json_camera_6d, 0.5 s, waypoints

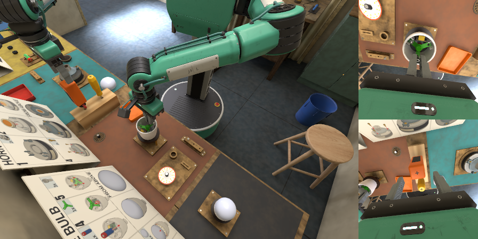R -394 -152 571, -3 56 83, -77 -54 34, 70. L -107 0 618, -3 56 83, -76 -55 35, 8. Base. Camera 657, 3 -56 -83
{"right": {"position": [-0.394, -0.152, 0.571], "rotation": [-0.636, 0.630, -0.446, -0.772, -0.538, 0.340], "gripper": 0.070}, "left": {"position": [-0.107, 0.000, 0.618], "rotation": [-0.652, 0.616, -0.442, -0.758, -0.552, 0.349], "gripper": 0.008}, "base": [0.000, 0.000, 0.000]}

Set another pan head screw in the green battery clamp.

{"right": {"position": [-0.394, -0.152, 0.571], "rotation": [-0.636, 0.630, -0.446, -0.772, -0.538, 0.339], "gripper": 0.070}, "left": {"position": [-0.107, 0.005, 0.626], "rotation": [-0.652, 0.615, -0.443, -0.758, -0.551, 0.349], "gripper": 0.000}, "base": [0.000, 0.000, 0.000]}
